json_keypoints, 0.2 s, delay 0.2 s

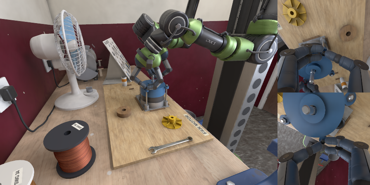R 456 40 112, -3 5 -100, 53 -84 -6, 4, tips 0 -11 129, 12 11 131, -12 9 130. L 554 134 113, 5 -2 -100, 91 -41 5, 3, tips 0 11 129, 12 -9 130, -12 -10 131. Base. Camera 721 562 322, -27 -86 -44, -95 32 -3
{"right": {"points": [459.9, 34.1, 232.0, 449.7, 49.8, 112.9, 462.6, 29.3, 111.5], "thumb": [0.0, -11.3, 129.3], "index": [11.5, 11.1, 130.9], "middle": [-11.5, 9.1, 129.7]}, "left": {"points": [548.1, 136.4, 232.8, 564.5, 129.3, 113.5, 543.1, 138.9, 112.3], "thumb": [0.0, 10.9, 128.9], "index": [11.5, -9.0, 130.0], "middle": [-11.5, -10.4, 130.9]}, "base": [0.0, 0.0, 0.000]}

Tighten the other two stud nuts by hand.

{"right": {"points": [458.2, 35.7, 231.5, 452.8, 50.3, 112.1, 459.4, 31.2, 111.2], "thumb": [0.0, -8.8, 127.9], "index": [11.5, 5.2, 129.6], "middle": [-11.5, 4.5, 129.6]}, "left": {"points": [550.3, 137.2, 231.7, 562.6, 127.3, 112.4, 546.8, 139.6, 111.4], "thumb": [0.0, 6.2, 127.6], "index": [11.5, -4.5, 129.4], "middle": [-11.5, -4.7, 129.4]}, "base": [-0.1, 0.0, 0.000]}
